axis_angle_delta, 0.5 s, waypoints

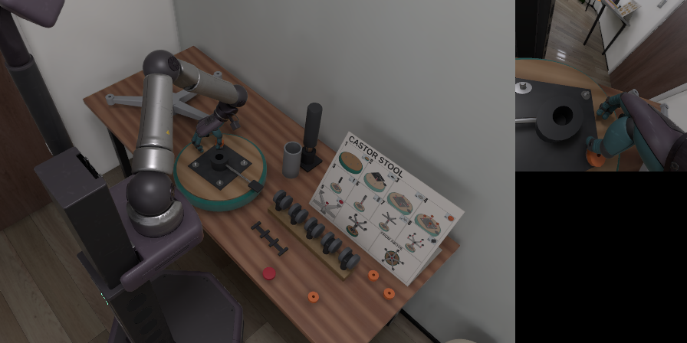R 426 272 94, 0 0 -100, -89 46 0, 45, tips 21 16 124, 24 76 125, 6 76 125, -10 40 66, -22 39 59. Base. Camera -192 -673 1307, 43 47 -77, 74 -67 1

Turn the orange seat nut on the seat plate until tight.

position: 3.2 1.8 -0.1; rotation: 0.61 0.00 0.80 0.4; gripper: 4.2; thumb: -1.1 0.3 -0.1; index: 0.0 0.1 0.1; middle: 0.0 0.0 0.0; ring: 0.0 0.0 -0.1; little: 0.0 0.0 0.0
base: 0.0 0.0 0.1
